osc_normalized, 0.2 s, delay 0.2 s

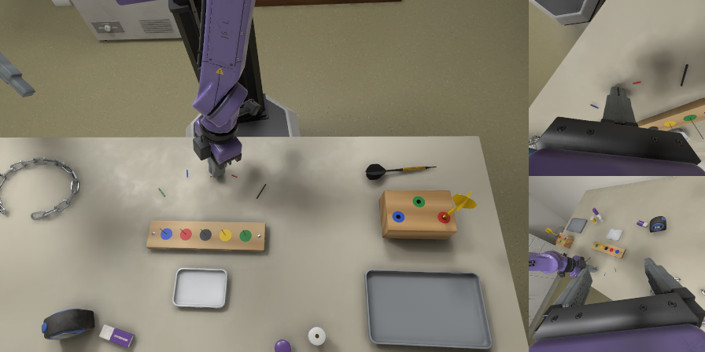R 439 -290 281, 59 50 -64, 42 -86 -29, 94. L 455 -9 20, 13 -23 -97, 88 47 0, 2. Camera 805 107 701, -42 -2 -91, 12 99 -8

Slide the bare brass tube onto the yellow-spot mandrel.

[0.000, 0.000, 0.000, 0.000, 0.000, 0.000, -1.00, 0.006, 0.003, 0.106, -0.083, 0.010, 0.203, 0.92]
